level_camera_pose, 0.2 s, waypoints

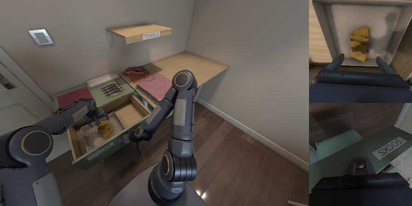R -202 639 301, -68 71 19, -67 -50 -55, 27. L -385 610 416, -12 98 17, -83 0 -56, 100. Base. Head -40 45. Camera 724, 0 71 70, 100 0 0
R449660325432571519433450445027 L404653354488598517417500444100 B500500500 E500500

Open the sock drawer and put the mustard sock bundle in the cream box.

R450660325432571518433450445000 L403654354488598517417500444060
